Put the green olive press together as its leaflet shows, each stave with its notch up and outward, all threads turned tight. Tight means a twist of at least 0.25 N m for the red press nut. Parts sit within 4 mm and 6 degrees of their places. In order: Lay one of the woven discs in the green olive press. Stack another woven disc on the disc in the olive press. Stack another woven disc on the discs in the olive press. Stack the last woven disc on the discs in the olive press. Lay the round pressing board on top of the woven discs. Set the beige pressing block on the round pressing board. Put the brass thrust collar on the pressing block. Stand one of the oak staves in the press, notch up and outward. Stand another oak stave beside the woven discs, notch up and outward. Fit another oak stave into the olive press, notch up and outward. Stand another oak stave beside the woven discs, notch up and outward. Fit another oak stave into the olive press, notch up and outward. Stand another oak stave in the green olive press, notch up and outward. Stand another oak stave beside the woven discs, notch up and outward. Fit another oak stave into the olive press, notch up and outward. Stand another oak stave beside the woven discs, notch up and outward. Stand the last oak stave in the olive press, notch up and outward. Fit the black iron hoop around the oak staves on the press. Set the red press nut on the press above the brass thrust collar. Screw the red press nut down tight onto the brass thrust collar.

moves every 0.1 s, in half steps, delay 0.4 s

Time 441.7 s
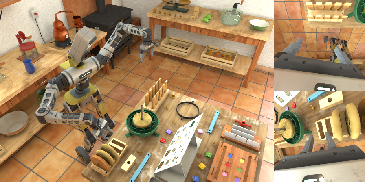C543 R444799462545589502450527418040e347752470 L511748620500600500432500426110e460706668

R500510500
hold
hold
R507522498
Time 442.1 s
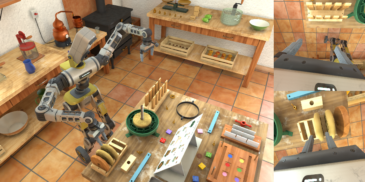C543 R436803454530594483450500413040e348747470 L511748619500600500432500426110e460706668

R515544494
R516552492
R514544491
R508526496
hold
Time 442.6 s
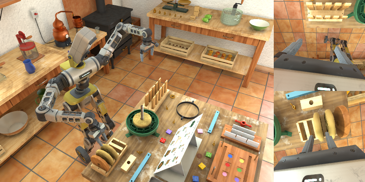C543 R437805453530594483450500413040e349748470 L511748620500600500432500426110e460706668

hold
hold
R501500498500500500460
hold
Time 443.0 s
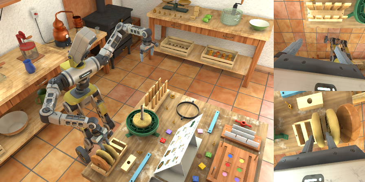C543 R440814452530594483450500413040e352752470 L511748619500600500432500426110e460706668

R500500500
hold
hold
hold
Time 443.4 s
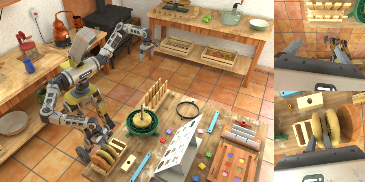C543 R440814452530594483450500413023e352752470 L511748620500600500432500426110e460706668

R500466500
R500428500
R503394502501500498500
R506388509506500495500
R523404530524502485500
R539430555542502474500
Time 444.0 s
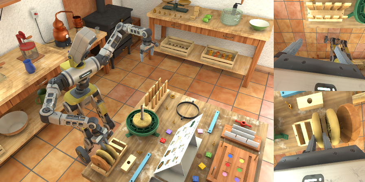C543 R440812452529594483450500413023e352751470 L511748619500600500432500426110e460706668

R558442582562502462500e501512498
R571436598579502452500
R579426608589504447500
R580424612591504444500
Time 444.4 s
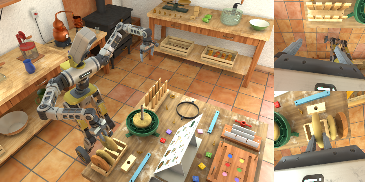C543 R442790455534593490450509414023e352744471 L511748620500600500432500426110e460706668

R578428605586504447500
R575438593578504454500
R573466579560504465500
R572498568541502476500
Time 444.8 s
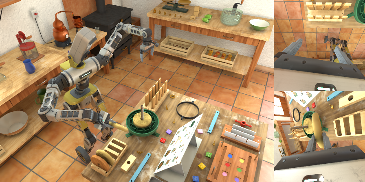C543 R456776474562570535461566436023e353750470 L511748619500600500432500426110e460706668

R573518559527502485500
R570528553519502489500
R560528546512500491500
R546524535509500494500
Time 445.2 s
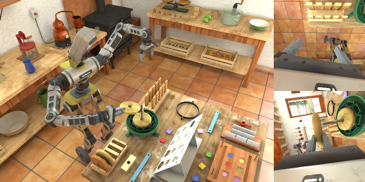C543 R473764494579519558489598483023e359767473 L511748619500600500432500426110e460706668

R525512519505500496500
hold
hold
R499500502
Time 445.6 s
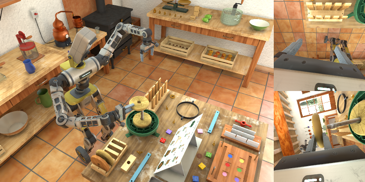C543 R488769505581503559498600498023e372777480 L511748619500600500432500426110e460706668

hold
R500498500501500498500
R500506500
R500522500
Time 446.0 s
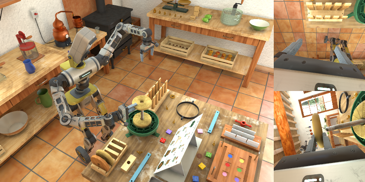C543 R491771507581500559500600500023e375779482 L511748619500600500432500426110e460706668

R500536500
R500542500
R500556500
R500574500
R500588500
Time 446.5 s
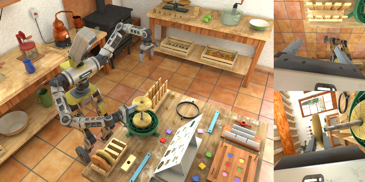C543 R491774507581500559500600500023e375780482 L511748619500600500432500426110e460706668

R500592500
R500584500
R500570500
R500548500
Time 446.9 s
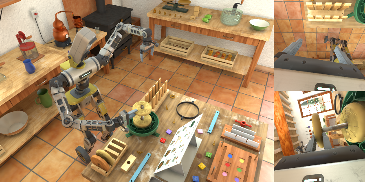C543 R491788507581500559500600500023e375787486 L511748619500600500432500426110e460706668

hold
hold
R500498500
hold
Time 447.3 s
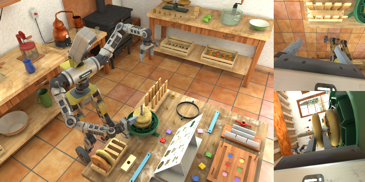C543 R491805507581500559500600500023e377794492 L511748619500600500432500426110e460706668

R499498502500500500510
R499494502500500500507
R500496500
hold
hold
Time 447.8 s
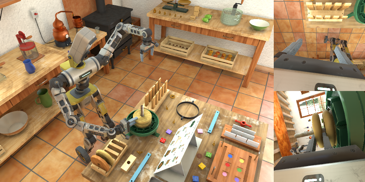C543 R491806507581500559500600500023e378795493 L511748619500600500432500426110e460706668

R500498500
hold
hold
R486498489
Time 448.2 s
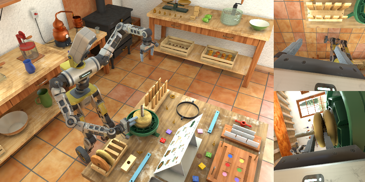C543 R491806507581500559500600500030e378795493 L511748619500600500432500426110e460706668

R470498477
R462496471
R465488473
R471462478
R475440481496500502510
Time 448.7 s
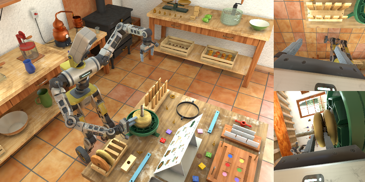C543 R489805506581500559500600500030e377795492 L511748620500600500432500426110e460706668

R467444470483500509500
R457468454471498518500
R441492432454498528500
R426508416440496535500
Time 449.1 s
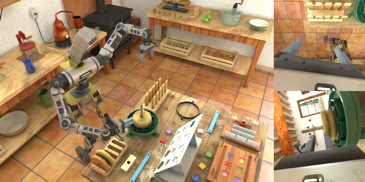C543 R482800501581500559500600500031e369794488 L511748619500600500432500426110e460706668

R416514403434496540500
R411514396430496542500
R409512392429498544500
R409510392429498544500e469418488
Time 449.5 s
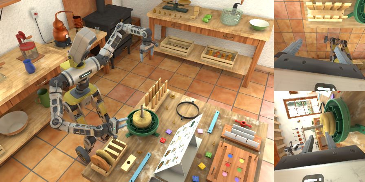C543 R471794489578529556484595473040e360781477 L511748619500600500432500426110e460706668

R409508392429496544500e475432493
R412506395431496541500e480450497
R425506410442496536500
R441508429453498529500
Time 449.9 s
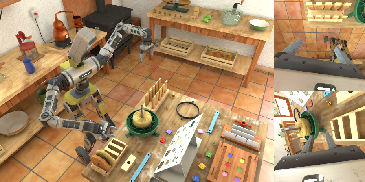C543 R452797468561574530459561432040e350762471 L511748620500600500432500426110e460706668

R463522456470498520500
R481530478486498509500
R493524492
R498510499499500502500
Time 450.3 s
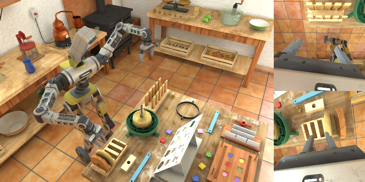C543 R434798447536593493450512414040e345750470 L511748620500600500432500426110e460706668

hold
hold
R510522497
R515542494
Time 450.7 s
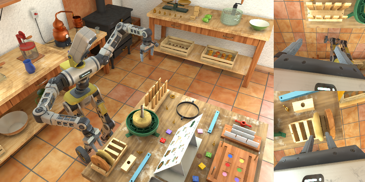C543 R430803443530594483450500413040e343750470 L511748619500600500432500426110e460706668

R516552492
R514544491
R509528494
hold
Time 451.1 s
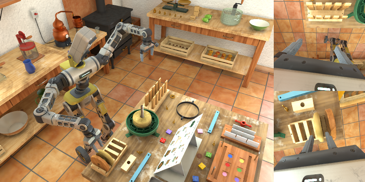C543 R431806442529594483450500413040e345751470 L511748620500600500432500426110e460706668

hold
R500498500500500500460
hold
hold
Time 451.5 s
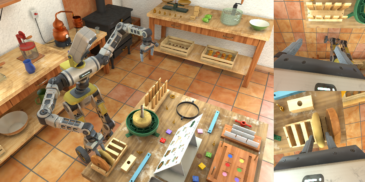C543 R434814441529594483450500413040e348755470 L511748619500600500432500426110e460706668

hold
hold
hold
R500468500
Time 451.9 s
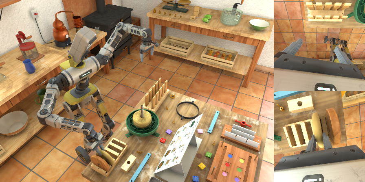C543 R434814441529594483450500413023e348755470 L511748619500600500432500426110e460706668

R500432500
R502398501500500497500
R506390509504500495500
R520406530519500489500e509466502
R537432554535500481500
R555446580552500472500
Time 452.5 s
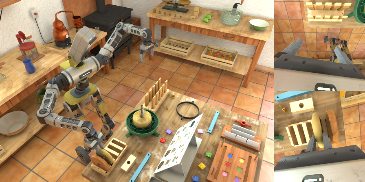C543 R434807441529594483450500413023e348752470 L511748619500600500432500426110e460706668

R570448599565500464500
R577444610572500459500
R579440611574500459500
R579438611576500457500
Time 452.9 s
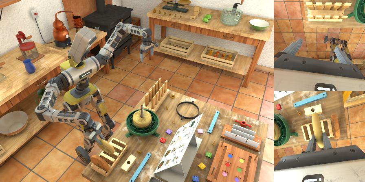C543 R438788447537593496451515414023e349746470 L511748620500600500432500426110e460706668

R577438610576502457500
R573444602569502462500
R573458592561500466500
R572482578547500475500
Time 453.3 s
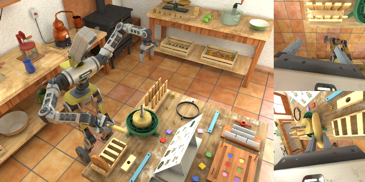C543 R454776469561570538463567435023e353752470 L511748619500600500432500426110e460706668

R570506563533500483500
R569520555521500489500
R567530551514500491500
R557528544510500493500
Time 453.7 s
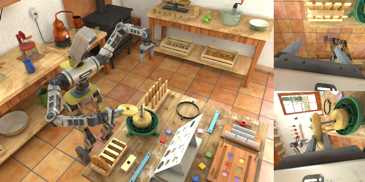C543 R470764490575524562488597478023e360766473 L511748619500600500432500426110e460706668

R544522534509502494500
R524510518
R508502506
R500498500501500498500
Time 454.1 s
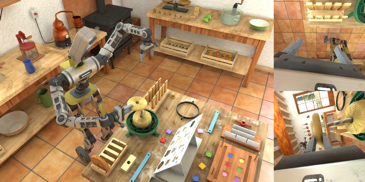C543 R485768502576505565497600496023e373775480 L511748619500600500432500426110e460706668

hold
hold
R498512499
R498528499
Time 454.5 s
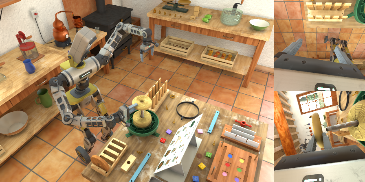C543 R491771507577501564499600499023e378778484 L511748619500600500432500426110e460706668

R500536497
R501536498
R500550500
R499566502
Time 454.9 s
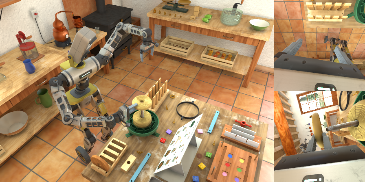C543 R491772507577500564500600500023e378779484 L511748620500600500432500426110e460706668

R500576500
R500576500
R500568500
R499552502
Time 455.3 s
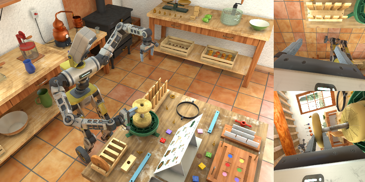C543 R491781506577500564500600500023e379783486 L511748620500600500432500426110e460706668

R500528500
hold
hold
hold
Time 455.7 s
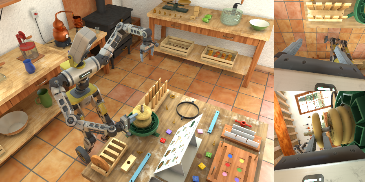C543 R491797506577500564500600500023e380790491 L511748619500600500432500426110e460706668

hold
hold
hold
hold
R498496499500500500510
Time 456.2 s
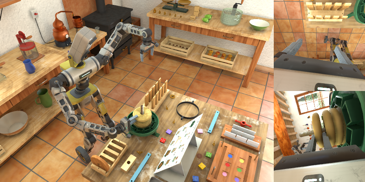C543 R491800506577500564500600500023e381791492 L511748619500600500432500426110e460706668

R498494499500500500507
R500496500
hold
hold
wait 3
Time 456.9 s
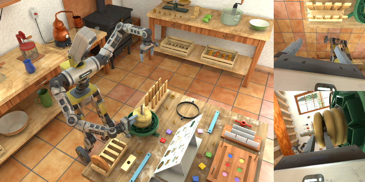C543 R491800506577501564500600500030e380791492 L511748619500600500432500426110e460706668

R486498489
R473498477
R464496468
R467490470
R474466475e472484471
R477444480499498502500
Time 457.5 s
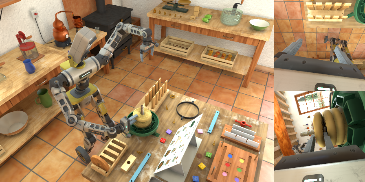C543 R490799506577500564500600500030e380791491 L511748620500600500432500426110e460706668

R470446470488500506500
R458468456475500513510
R444494435461500521500
R431514419451500528500
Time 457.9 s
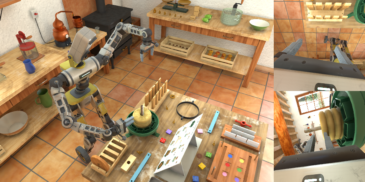C543 R484796500577500564500600500030e373790487 L511748619500600500432500426110e460706668

R421522406443500532500
R415522400439498534500
R415522397439498534500
R415522397439500534500
